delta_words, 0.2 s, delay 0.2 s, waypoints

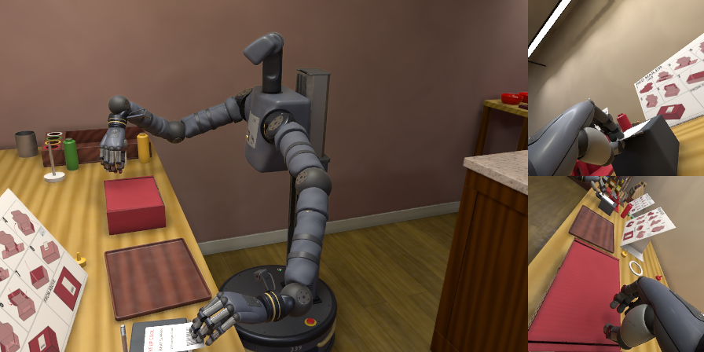R -488 558 1447, 0 100 0, 0 0 -100, 25, tips 15 27 125, 21 67 125, 4 67 125, -13 67 121, -27 70 109. L -117 620 708, -78 51 -36, 40 85 33, 0, tips 15 -40 123, 20 -53 125, 4 -57 125, -13 -57 122, -27 -52 109. Base. Camera 1480, 1 37 93, 100 -2 0

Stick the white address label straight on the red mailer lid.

R near 1 tipaway 0 open 1t500500499i500500499m500500499r500500500l500498500 L left 14 up 32 near 4 cw 1 tipright 1t502487495i500507498m500505497r501505498l500499500 B500500500
